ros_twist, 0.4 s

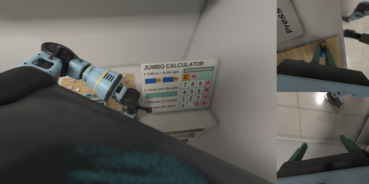R 40 -338 445, 1 0 -100, 62 79 0, 110. L 323 177 825, 0 -1 -100, -100 -4 0, 17. Base. Head 26 52. Camera 97 33 1423, 55 27 -79, 44 -90 0

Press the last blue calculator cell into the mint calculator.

right_twist: {linear: {x: 0.000, y: 0.000, z: 0.000}, angular: {x: 0.00, y: 0.00, z: 0.00}}
right_gripper: {position: 0.110}
left_twist: {linear: {x: 0.000, y: 0.000, z: 0.015}, angular: {x: 0.00, y: 0.00, z: 0.00}}
left_gripper: {position: 0.000}
cmd_vel: {linear: {x: 0.000, y: 0.000}, angular: {z: 0.000}}
head: {pan: 0.00, tilt: 0.00}
